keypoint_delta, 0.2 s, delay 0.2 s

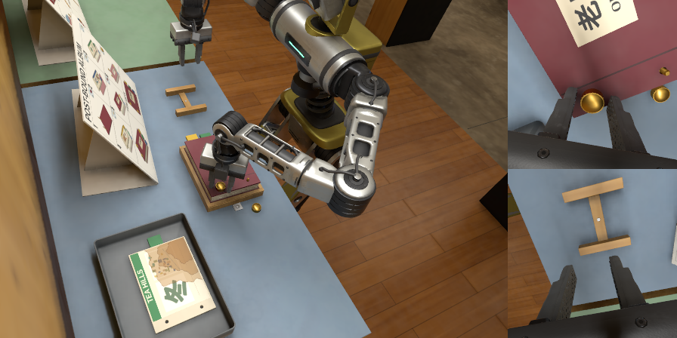R -73 764 1047, 0 100 0, -90 0 -44, 39. L 51 836 635, 0 100 0, 98 0 -19, 36. Base. Camera 906, 12 76 64, 99 -16 0

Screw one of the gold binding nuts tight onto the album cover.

R500500500500500500500500500 L500500500489499545511499455
